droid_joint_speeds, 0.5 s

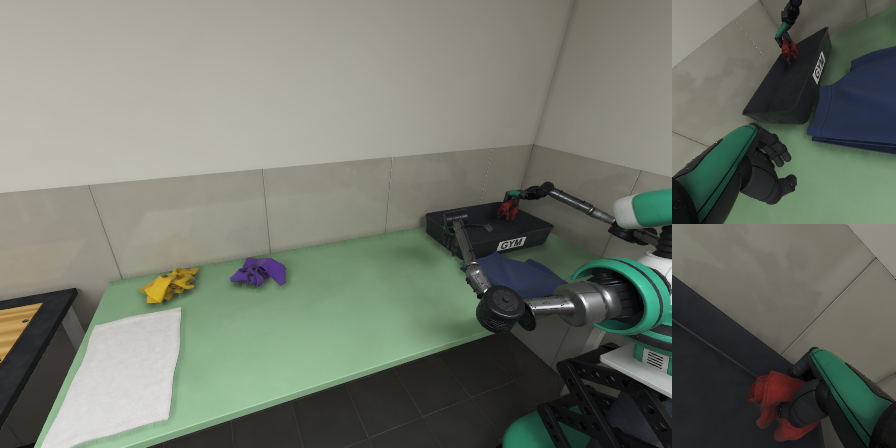R joints 97 27 -64 51 51 -50 24, 827 -230 129, 30 1 -95, 95 2 30, 11, tips 6 26 125, 22 50 126, 1 52 127, -12 51 122, -28 49 110. L joints 71 78 -38 103 104 -71 -24, 537 326 149, 6 -6 -100, -71 70 -9, 19, tips 15 -30 124, 21 -64 125, 4 -64 126, -13 -64 121, -28 -66 109. Torso joints 144. Base. Camera -278 1108 774, 84 -31 -45, -34 -94 1

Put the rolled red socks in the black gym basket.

[-0.11, -0.14, 0.02, -0.32, 0.00, 0.24, -0.12, 1.00, 0.000, 0.000, 0.000, 0.000, 0.000, 0.000, 0.000, 0.000, 0.000, 0.000, 0.000, 0.000, 0.000, 0.000, 0.000, 0.00, 0.00, 0.00, 0.00, 0.00, 0.00, 0.00, 0.80, 0.000, 0.000, 0.000, 0.000, 0.000, 0.000, 0.000, 0.000, 0.000, 0.000, 0.000, 0.000, 0.000, 0.000, 0.000, 0.000, 0.000, 0.000, 0.000]
